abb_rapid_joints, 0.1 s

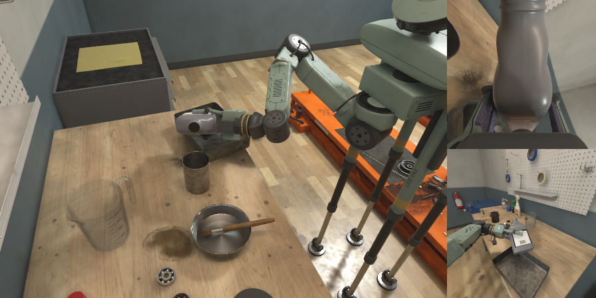R joints 67 117 -84 131 -141 99 -138, 759 -136 138, 75 -63 -21, -14 -46 87, 55. Torso joints 574. Camera 917 616 674, -23 -73 -64, -95 30 0
MoveAbsJ [67.0,117.0,-84.2,130.8,-140.6,99.0,-137.7], vmax, fine, tool0;
g_MoveTo 55.5;
Set_torso [574.0];

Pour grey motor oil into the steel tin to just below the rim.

MoveAbsJ [66.3,118.7,-86.9,131.4,-141.8,99.7,-139.2], vmax, fine, tool0;
g_MoveTo 50.0;
